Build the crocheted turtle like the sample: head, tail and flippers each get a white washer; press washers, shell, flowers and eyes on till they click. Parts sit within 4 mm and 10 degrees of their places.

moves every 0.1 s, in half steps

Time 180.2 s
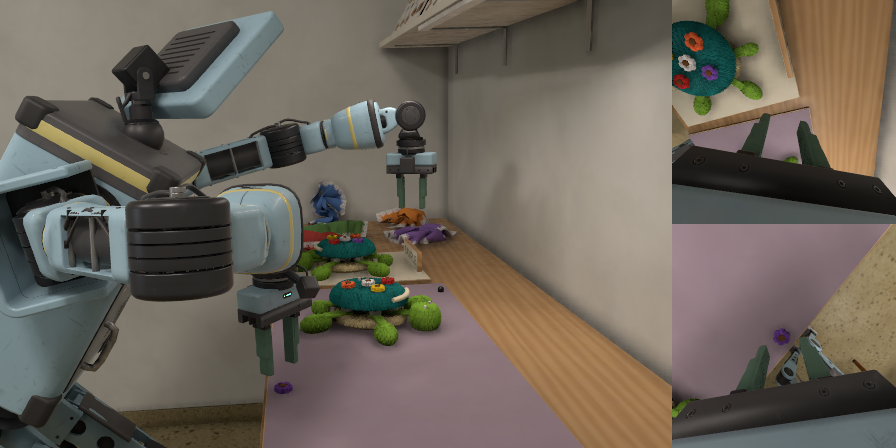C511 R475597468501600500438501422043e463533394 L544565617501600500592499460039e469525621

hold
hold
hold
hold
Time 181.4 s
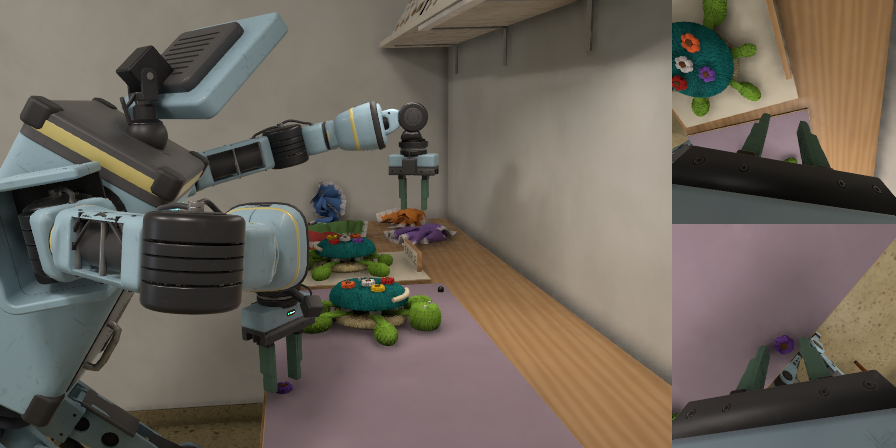C511 R477605469500600500438500422043e465536395 L546566618500600500592500460039e470525621

R500508500500500500460
R500504500500500500460
R500500500
R500498500
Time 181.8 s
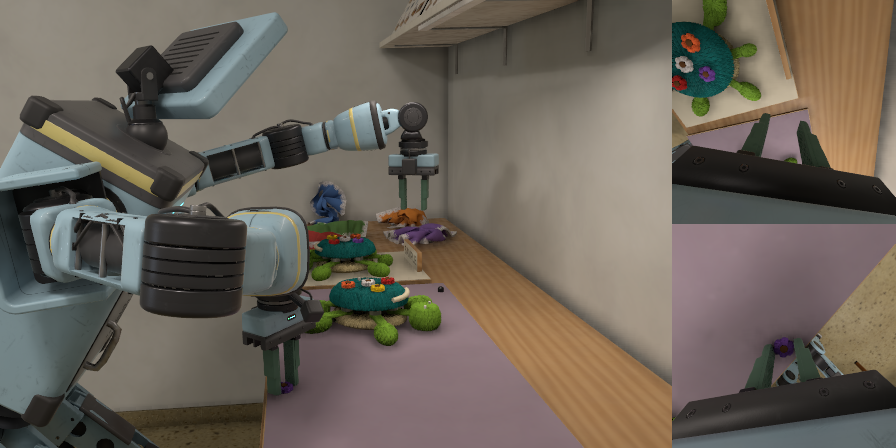C511 R477606469500600500438500422028e465537395 L546566618500600500592500460039e470525621

R500488500
R500472500
R500446500
R501422502e493458499 Le502500499
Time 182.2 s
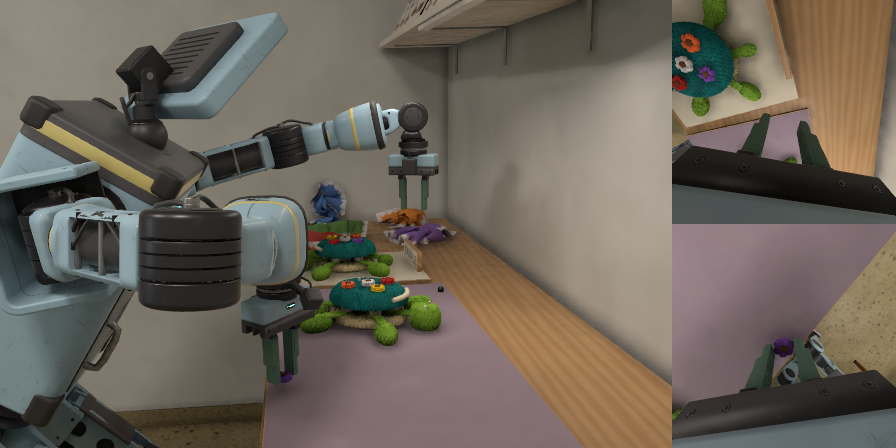C511 R477599469500600500438500422028e464534394 L546566618500600500592500460039e470525621

R504404512500502500500e499448507
R510398529500504500500e514444527
R523418558498510501500e541444558
R533446586498514501500
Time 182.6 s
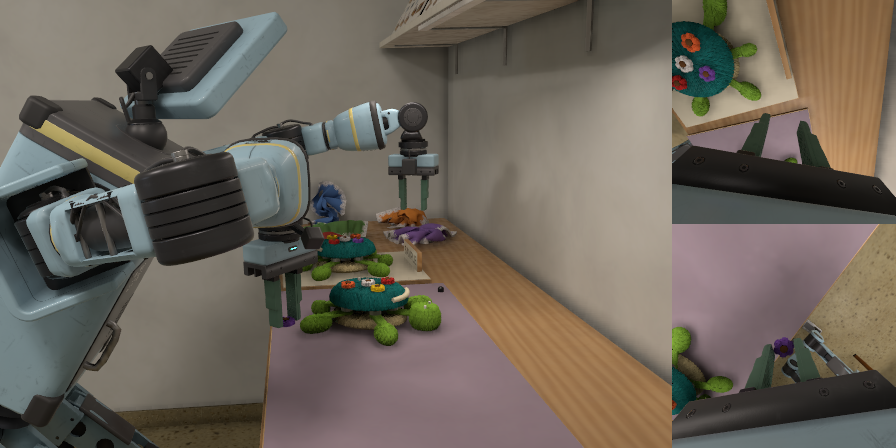C511 R479580476500600500435500424028e467522400 L546566618500600500592500460039e470525621

R540472605500516500500
R541490611502518499500
R541498611502518499500
R541500611502518499500e543486611
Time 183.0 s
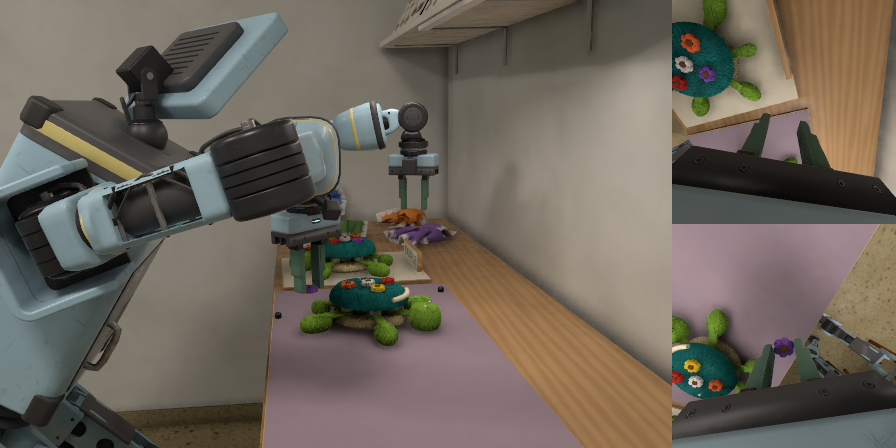C511 R488575499500600500426500433028e481518423 L546566618500600500592500460039e470525621

R541502611502520499500
R541502611502520499500
R543502611502518499500
R543502611501518497500
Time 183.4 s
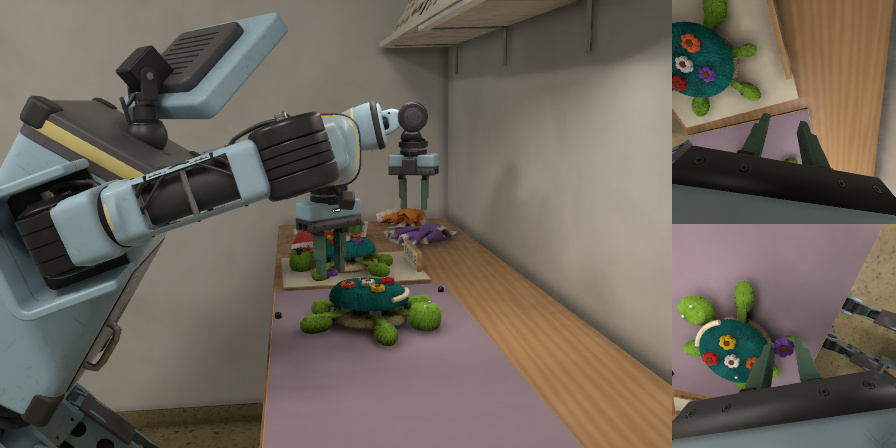C511 R497575523499600500417499444028e487517448 L546566618500600500592500460039e470525621

R543504611501518497500
R542506609501518497500
R539508599502516499500
R533514582502514499500
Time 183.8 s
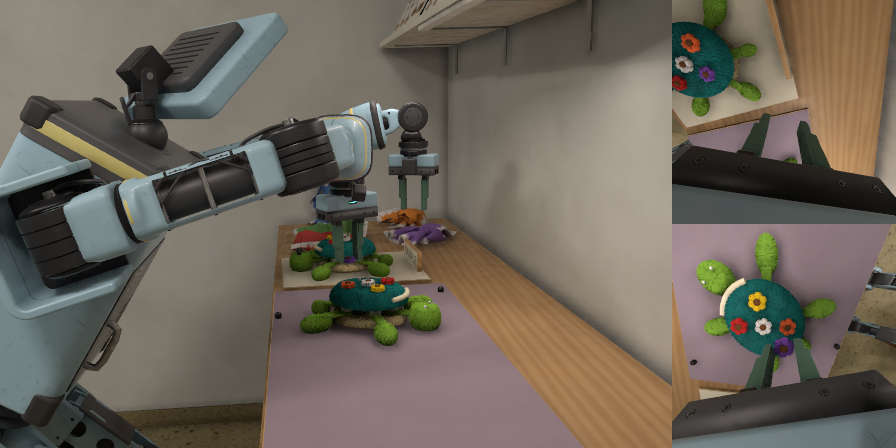C511 R505576546499600500411499455028e487519472 L546566618500600500592500460039e470525621

R523518553501510497500
R515518528
R507512510
hold
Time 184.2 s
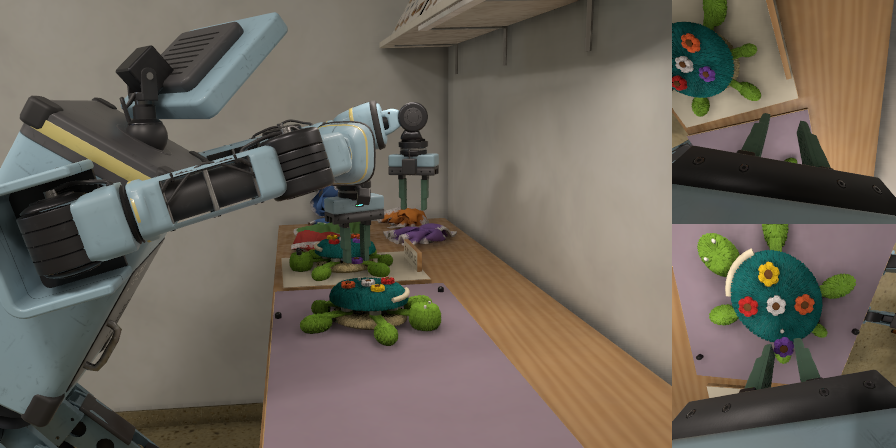C511 R508579554500600500409500459028e485522482 L546566618500600500592500460039e470525621

R502500499500502500500
hold
hold
R503508496
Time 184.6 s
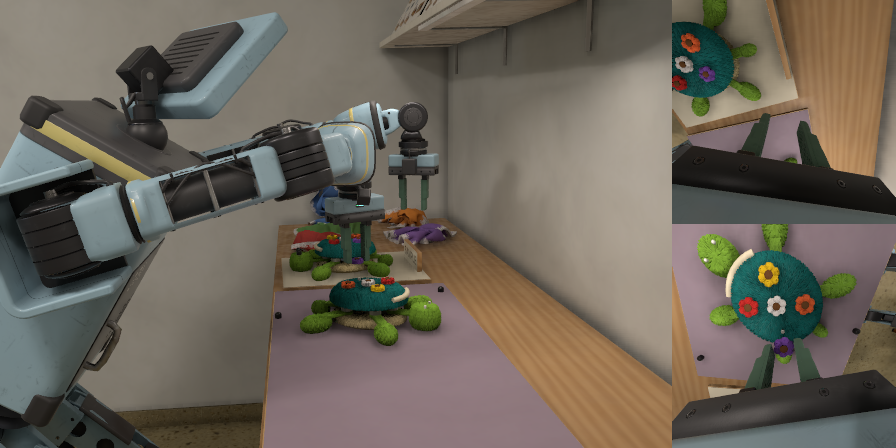C511 R509579554500600500408500460028e485522482 L546566618500600500592500460039e470525621

R504516491
R505524488
R503530489
R502528495
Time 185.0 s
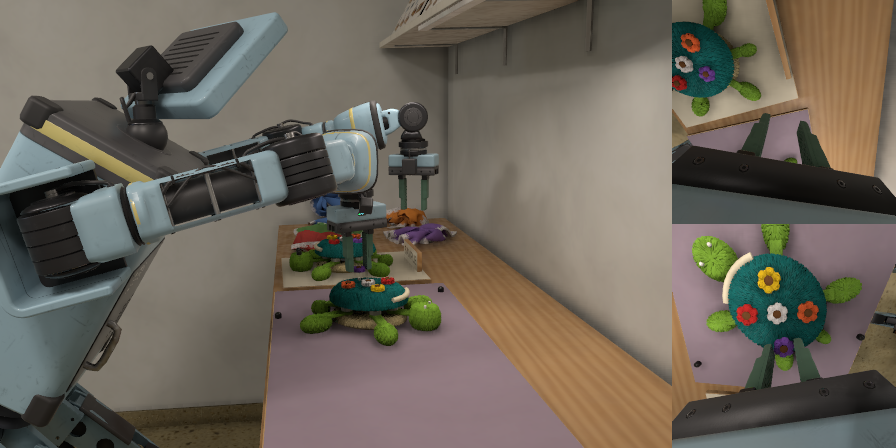C511 R509584552500600500408500460028e486525480 L546566618500600500592500460039e470525621

R500520500
R500514500
R500514500
R500516500
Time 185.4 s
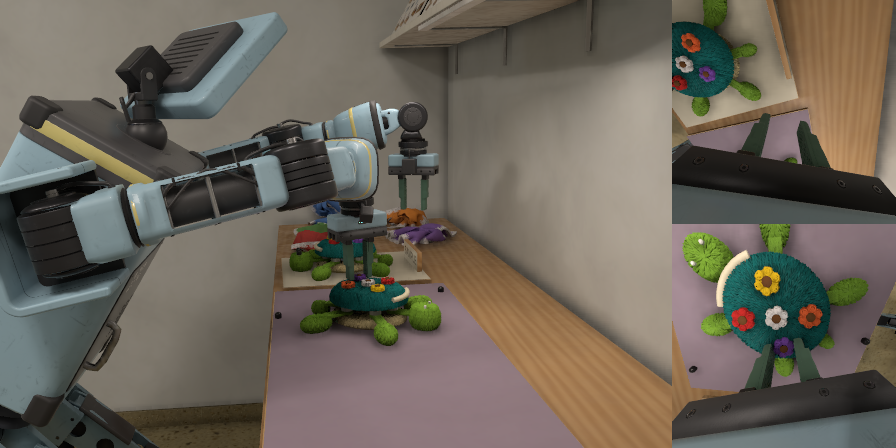C511 R510587552500600500408500460028e486526479 L546565618500600500592500460039e470525621

R501516502
hold
hold
hold
R500504500
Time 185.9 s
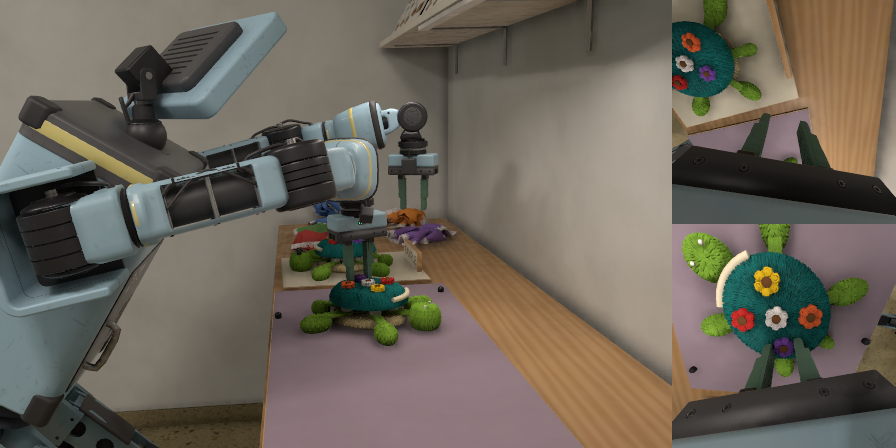C511 R510587552500600500408500460028e486527480 L546565618500600500592500460039e470525621

R500496500
R500494500
hold
hold
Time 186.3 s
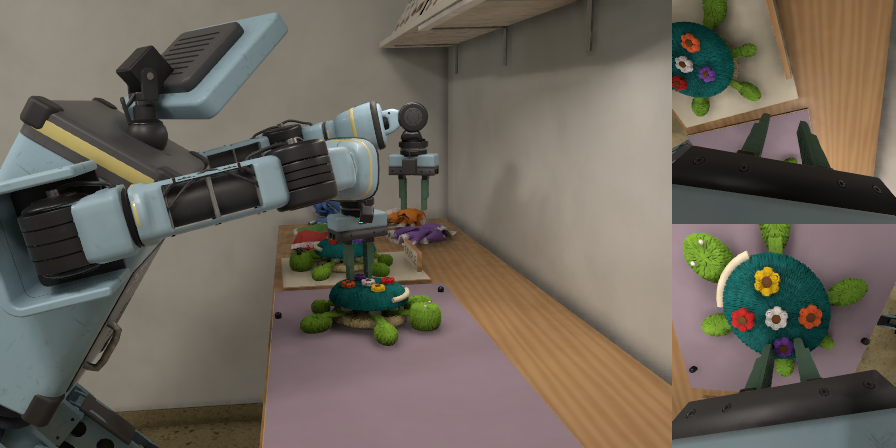C511 R510587552500600500408500460028e486526479 L546566618500600500592500460039e470525621

hold
hold
R500500500
R500502500
hold
